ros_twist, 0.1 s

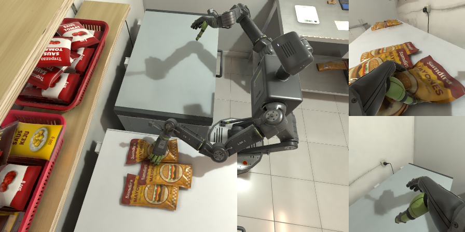R 481 -275 351, 59 22 -78, 35 -94 0, 88, tips 15 -5 125, 21 98 125, 4 98 125, -12 99 122, -28 99 105. L 651 383 24, 46 8 -89, 1 -100 -8, 66, tips 16 -1 126, 21 -77 126, 4 -86 126, -12 -108 120, -28 -112 97. Camera 456 716 1177, 7 -46 -89, -99 -14 -1

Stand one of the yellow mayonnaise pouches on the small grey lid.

right_twist: {linear: {x: 0.000, y: 0.000, z: 0.000}, angular: {x: 0.00, y: 0.00, z: 0.00}}
right_gripper: {position: 0.089}
right_thumb: {thumb_x: 0.000, thumb_y: 0.000, thumb_z: 0.000}
right_index: {index_x: 0.000, index_y: 0.000, index_z: 0.000}
right_middle: {middle_x: 0.000, middle_y: 0.000, middle_z: 0.000}
right_ring: {ring_x: 0.000, ring_y: 0.000, ring_z: 0.000}
right_little: {little_x: 0.000, little_y: 0.000, little_z: 0.000}
left_twist: {linear: {x: 0.000, y: -0.001, z: 0.000}, angular: {x: 0.00, y: 0.00, z: 0.00}}
left_gripper: {position: 0.049}
left_thumb: {thumb_x: 0.000, thumb_y: 0.000, thumb_z: 0.000}
left_index: {index_x: 0.000, index_y: 0.000, index_z: 0.000}
left_middle: {middle_x: 0.000, middle_y: 0.000, middle_z: 0.000}
left_ring: {ring_x: 0.000, ring_y: 0.000, ring_z: 0.000}
left_little: {little_x: 0.000, little_y: 0.000, little_z: 0.000}
